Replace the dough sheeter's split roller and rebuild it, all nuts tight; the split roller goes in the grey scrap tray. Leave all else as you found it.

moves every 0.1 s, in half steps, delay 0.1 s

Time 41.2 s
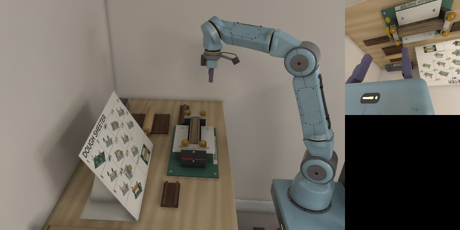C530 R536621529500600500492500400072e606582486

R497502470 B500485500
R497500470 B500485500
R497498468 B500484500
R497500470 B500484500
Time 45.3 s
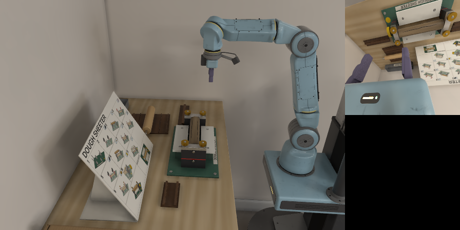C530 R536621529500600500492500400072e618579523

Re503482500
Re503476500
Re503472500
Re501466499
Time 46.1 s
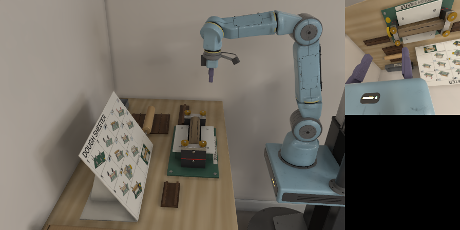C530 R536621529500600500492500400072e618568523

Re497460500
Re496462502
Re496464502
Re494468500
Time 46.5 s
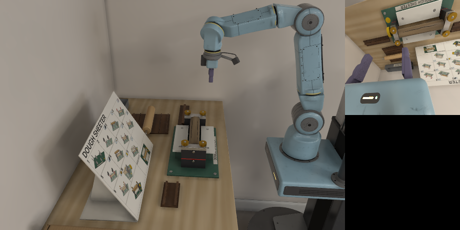C530 R536621528500600500492500400072e618559523

R500498500e494474500
Re497482500
hold
Re499494501
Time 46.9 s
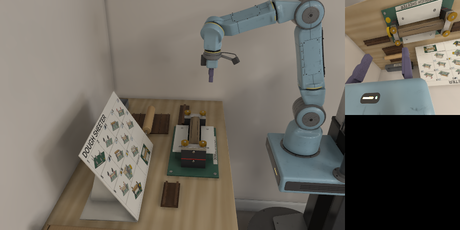C530 R536621529500600500491500400072e617553523

hold
hold
hold
R499498501500506500470
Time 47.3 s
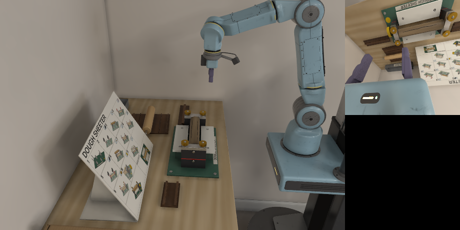C530 R536621529500600500491500400072e617552523

R490498508500542500500
R482500511500580500500
R480502516500598500500
R480500519500604500500
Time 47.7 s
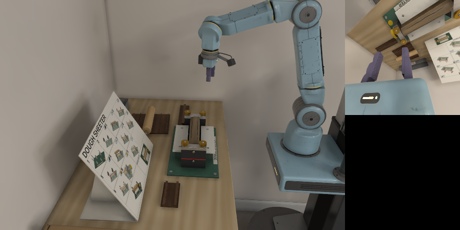C530 R533621530500600500453499412042e615553524

R483500522500606500500
R487502523500604500500
R490504526500604500500
R493504526500604500500
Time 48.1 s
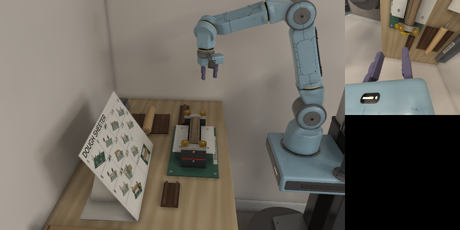C530 R530621535500600500404500473042e611554524

R495506526500604500500
R500506527500606500500
R502508524500604500500
R505512521500602500500
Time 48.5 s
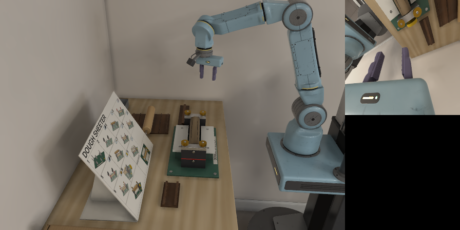C530 R529623541500600500414500551042e608555524

R509518517500602500500
R512526514500600500500
R513542509500596500500
R514562505500592500500
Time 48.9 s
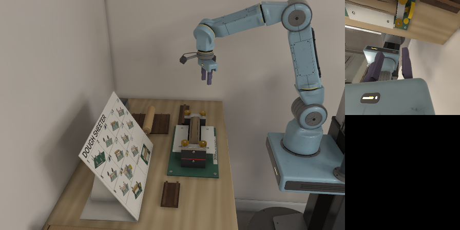C530 R531628545500600500473500596042e608555523

R513566501500584500500
R513556498500570500500
R511548497500558500500
R508544497500554500500e485504487
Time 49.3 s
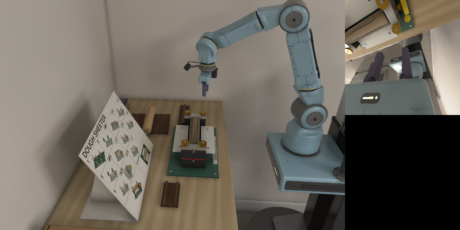C530 R534641545500600500532500595042e606556522

R506538497500546500500e479508467
R504528496500532500500e477510451
R504522496500526500500e476512449
R503520497500524500500e475514450
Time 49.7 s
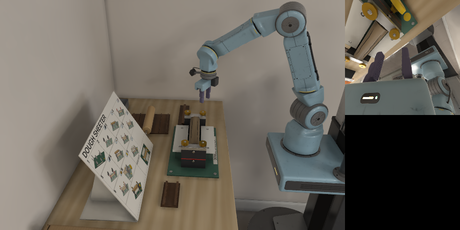C530 R535649544500600500560500580042e601557515

R503520497500524500500e475516450
R503520497500524500500e475518453
R503520497500522500500e477518457
R501512499500514500500e486512474
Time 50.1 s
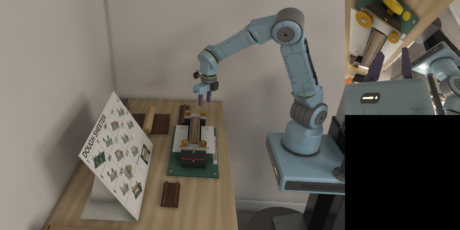C530 R536653544500600500574500568042e596561505

hold
hold
hold
R494524503e478514488
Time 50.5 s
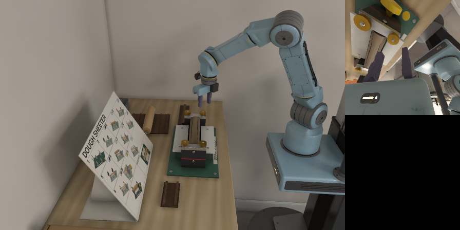C530 R536654544500600500576500565042e594562502

R490546505e455528478
R490554502e451534474
R497550500e458532475
R500532500e472524480
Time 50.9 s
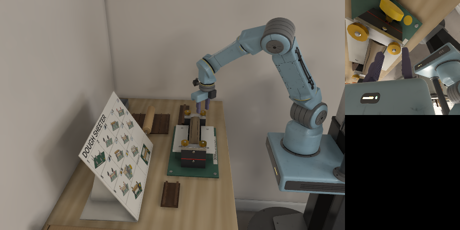C530 R535664544500600500576500565042e586567498

R496514499501500501477e487514485
R496504496e492510485
R493500493500492500500e494508489
R490500499500454500500
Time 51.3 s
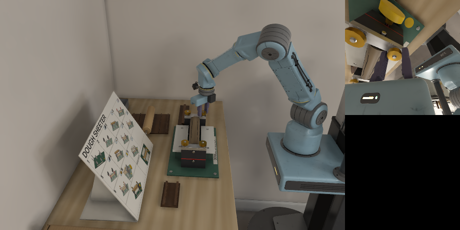C530 R534667544500600500576500565030e582571494

R489500503500410500500
R486500503500390500500
R486500501499386501500
R487500499499388501500
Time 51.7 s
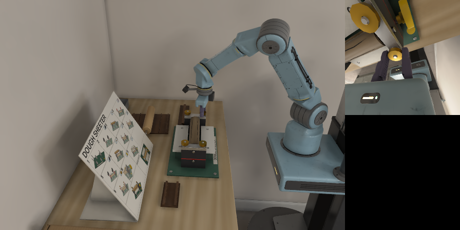C530 R532667545500600501521499598029e583569500

R487500496500386500500
R488500495499388499500
R490500493499388499500
R492500490500386500500
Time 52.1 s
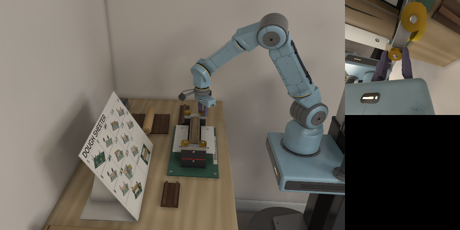C530 R529667544500600501440500580029e585566509

R494500489499388499500
R497500489499388499500
R499500489499390499500
R502500489499388499500
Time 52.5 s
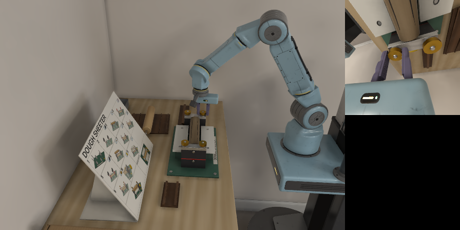C530 R528667541500600500400500507029e587564516

R505500491499388499500
R507500493500388500500
R508500494500388500500
R511500497501388499500
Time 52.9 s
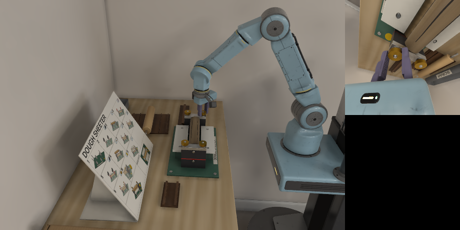C530 R529667538500600500429500430029e590563522

R511500499500388500500
R511500502500388500500
R512500505500390500500
R512500508500388500500
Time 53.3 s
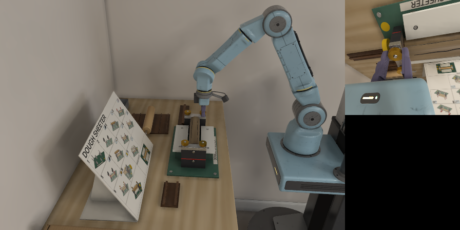C530 R531667537500600500505500400029e592561527

R510500509500388500500
R508500512500390500500
R506500514500392497500
R503500514500394497500
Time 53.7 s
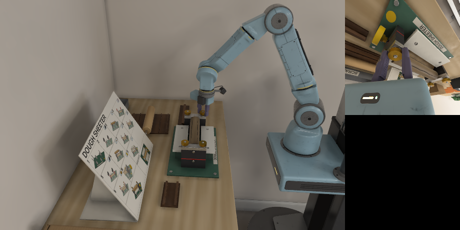C530 R534666539500600500579500439029e595561533

R501500514499396499500
R498500514499396499500
R496502516499394499500
R494502513499394499500
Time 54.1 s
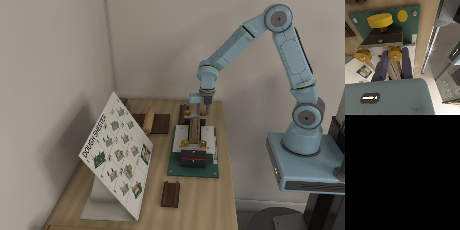C530 R535666541500600500599500514029e597561539

R492502512500394497500
R491502510500392497500
R489502509500390497500
R492502506500422497500
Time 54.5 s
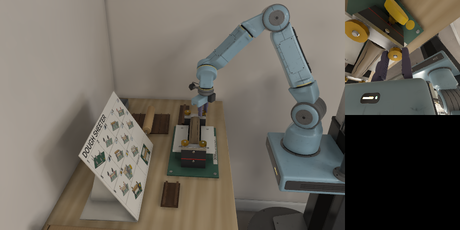C530 R533666544499600500557500582029e597563546

R494502503500464497500
R499502501
hold
R500502500501502499510
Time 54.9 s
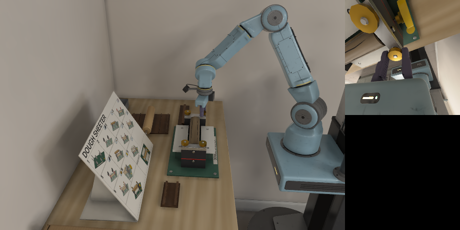C530 R532666544500600500534500594029e596564550

R502502504501502499509
R503502508
R506500505500528500500
R511500497501572501500
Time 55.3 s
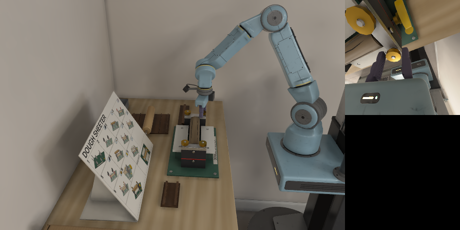C530 R533666545500600500537500593038e597564550

R514500488501600501500
R512498487500606503500
R509498487500606503500
R504500484501606501500
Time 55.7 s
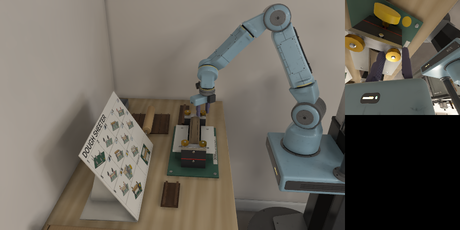C530 R535666543500600500590500543038e597562544

R502500483500604500500
R498500485500604500500
R495498485501606501500
R491500483501606501500
